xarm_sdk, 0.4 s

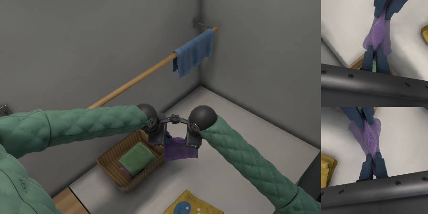R 768 77 205, 38 15 -91, 88 -35 31, 8. L 796 149 203, 18 -37 -91, -89 34 -31, 9. Base. Camera 130 243 1037, 71 -9 -70, -21 -97 -10
right.set_servo_cartesian([767.8, 76.7, 204.7, 161.2, -15.1, 73.6])
right.set_gripper_position(59)
left.set_servo_cartesian([795.7, 149.1, 202.9, -161.3, -15.3, -116.2])
left.set_gripper_position(66)
base.move(0.0, 0.0, 0.0)

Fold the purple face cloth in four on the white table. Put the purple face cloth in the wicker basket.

right.set_servo_cartesian([773.7, 116.7, 207.4, 157.5, -15.0, 87.5])
right.set_gripper_position(34)
left.set_servo_cartesian([784.9, 194.2, 204.9, -157.8, -14.9, -104.5])
left.set_gripper_position(42)
